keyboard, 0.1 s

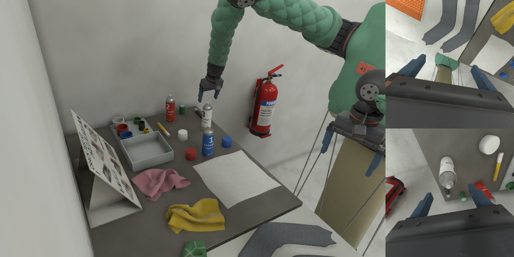R 102 645 1289, -12 97 23, -89 0 -46, 86. L 428 454 568, 0 100 0, -65 0 76, 110. Base. Camera 838, 2 55 84, 100 -3 0

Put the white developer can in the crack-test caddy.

R> f15 x2
